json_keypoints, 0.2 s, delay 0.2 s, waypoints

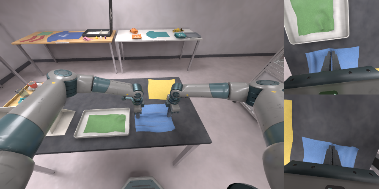R 564 -227 13, 0 0 -100, -100 -3 0, 2. L 569 5 13, 0 0 -100, 100 3 0, 6. Base. Camera 137 -5 685, 70 -3 -71, -5 -100 0
{"right": {"points": [563.9, -227.7, 133.3, 575.5, -226.9, 13.4, 553.3, -227.7, 13.3]}, "left": {"points": [568.9, 4.6, 133.3, 581.8, 5.1, 13.3, 555.8, 4.3, 13.3]}, "base": [0.0, 0.0, 0.000]}

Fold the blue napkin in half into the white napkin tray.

{"right": {"points": [564.7, -227.7, 131.3, 577.1, -227.0, 11.3, 552.1, -227.7, 11.4]}, "left": {"points": [568.7, 4.5, 132.3, 581.2, 5.2, 12.2, 555.8, 4.4, 12.3]}, "base": [0.6, 0.1, 0.000]}
